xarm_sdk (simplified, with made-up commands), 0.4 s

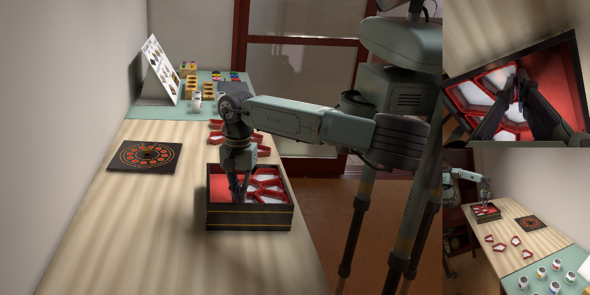R 548 97 75, -9 4 -100, 92 -38 -10, 5. Base. Camera 650 952 621, -5 -90 -43, -100 3 4
arm.set_servo_cartesian([548.4, 96.7, 74.7, -174.3, 0.0, 67.7])
arm.set_gripper_position(32)
base.move(0.0, 0.0, 0.0)

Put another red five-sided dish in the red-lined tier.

arm.set_servo_cartesian([548.4, 96.7, 78.7, -174.4, -0.1, 67.7])
arm.set_gripper_position(127)
base.move(0.0, -0.2, 0.0)
